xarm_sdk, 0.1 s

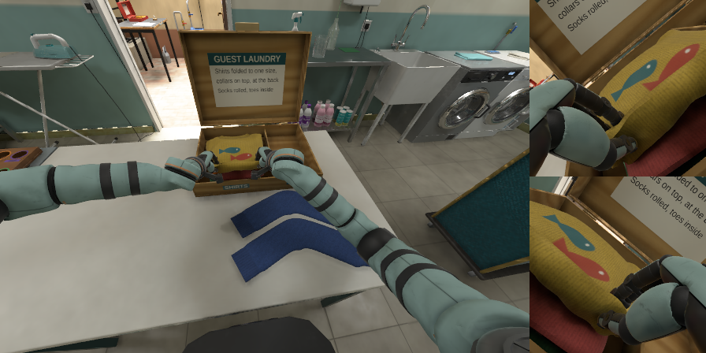R 627 -73 875, 31 21 -93, 95 5 32, 2, tips 15 35 103, 19 49 105, 8 50 106. L 626 80 874, 30 -20 -93, -95 5 -32, 2, tips 14 -35 103, 18 -51 106, 1 -49 105. Base. Head -9 37. Camera 175 -13 1315, 66 -12 -74, -15 -99 3
right.set_servo_cartesian([626.6, -73.2, 874.7, 160.9, -10.5, 96.7])
right.set_gripper_position(20)
right.move_thumb(15.1, 35.1, 103.3)
right.move_index(18.7, 49.4, 105.4)
right.move_middle(8.3, 49.8, 105.7)
left.set_servo_cartesian([626.0, 79.6, 873.8, -161.1, -10.2, -96.8])
left.set_gripper_position(23)
left.move_thumb(14.1, -35.0, 102.8)
left.move_index(18.4, -50.6, 105.7)
left.move_middle(0.7, -49.0, 104.8)
base.move(0.0, 0.0, 0.0)
head.move(-8.7, 37.3)

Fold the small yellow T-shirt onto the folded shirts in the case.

right.set_servo_cartesian([628.8, -72.8, 880.0, 160.5, -11.9, 97.3])
right.set_gripper_position(0)
right.move_thumb(19.2, 70.5, 79.6)
right.move_index(15.9, 22.3, 89.8)
right.move_middle(4.2, 34.9, 97.2)
left.set_servo_cartesian([628.2, 79.2, 879.2, -160.7, -11.7, -97.4])
left.set_gripper_position(0)
left.move_thumb(19.3, -69.2, 79.6)
left.move_index(15.4, -21.4, 89.0)
left.move_middle(4.3, -35.3, 97.3)
base.move(0.0, -0.1, 0.0)
